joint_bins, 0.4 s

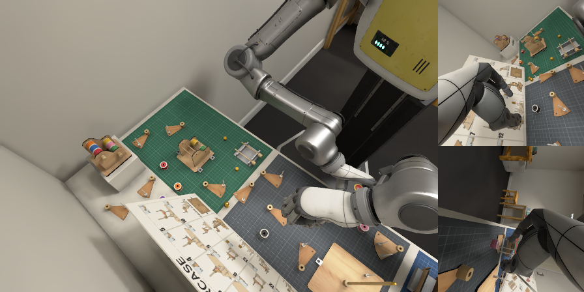R joints 50 21 -82 116 55 -28 -72, 382 233 57, 38 74 -55, -88 47 3, 24, tips 14 23 134, 16 79 135, 7 47 80, -11 43 71. L joints 37 56 -41 134 46 -67 18, 569 160 173, 24 4 -97, -59 80 -12, 24, tips 14 -23 134, 16 -79 135, 7 -47 80, -11 -44 72. Torso joints 748. Base. Camera 773 181 737, -24 -43 -87, -84 55 -4

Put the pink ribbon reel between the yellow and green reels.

134 123 123 123 133 131 120 59 128 128 128 128 128 128 128 128 128 128 128 128 128 128 128 128 128 128 128 58 128 128 128 128 128 128 128 128 128 128 128 128 127 128 128 128
